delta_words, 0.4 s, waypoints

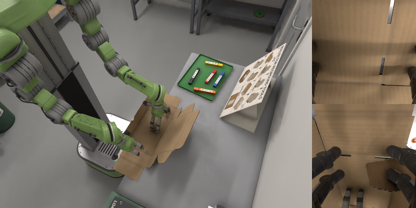R -204 1040 433, 22 97 12, -88 14 46, 59, tips 18 -38 147, 18 38 147, -18 40 147, -18 -37 147. L -67 1086 619, 1 100 0, 44 0 90, 126, tips 18 75 146, 18 -75 146, -18 -74 146, -18 74 146. Base. Camera 1900, -7 83 55, 100 9 0

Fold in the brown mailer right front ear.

R down 4 away 56 tipaway 0 close 6t500505500i500495500m500492500r500505500 L left 3 down 11 away 2 cw 1 close 7t499490504i500507503m500505502r500495501 B500500500
